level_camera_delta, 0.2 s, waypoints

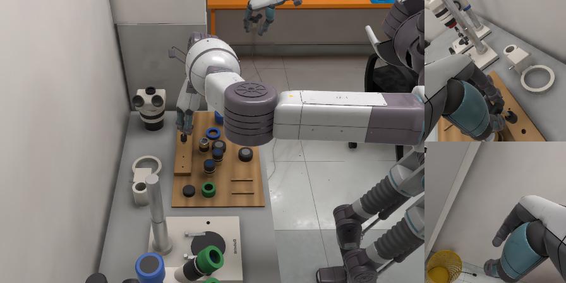R 163 841 1471, -18 98 3, -97 -18 16, 15, tips 22 33 154, 23 83 155, 9 55 93. L -84 912 1000, -6 100 1, 17 1 99, 13, tips 22 -40 153, 33 -71 155, 9 -75 154. Base. Camera 1893, 0 70 71, 100 0 0

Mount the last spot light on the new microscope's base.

R500499499500500500501t500500500i500500500m500500500 L509491445501530499487t503473490i497514495m499513494 B500500500
